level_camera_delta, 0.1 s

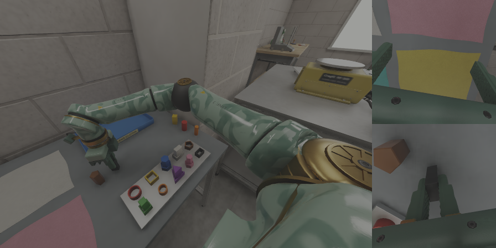R -278 414 270, 0 100 0, -23 0 97, 14. L -442 280 -58, 1 100 -1, 61 -1 -79, 110. Base. Camera 460, 0 63 77, 100 0 0

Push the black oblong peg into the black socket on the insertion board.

R500471500500500500486 L500500500 B500500500
